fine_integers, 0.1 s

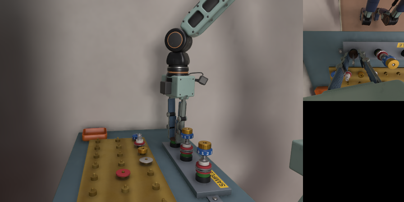R 358 -274 907, 0 -1 -100, -27 96 0, 32. Base. Camera 568 377 1125, -19 -97 -17, -98 20 1
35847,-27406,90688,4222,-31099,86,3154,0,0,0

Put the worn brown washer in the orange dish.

35853,-27404,91043,4224,-31103,83,2727,-14,-1,0
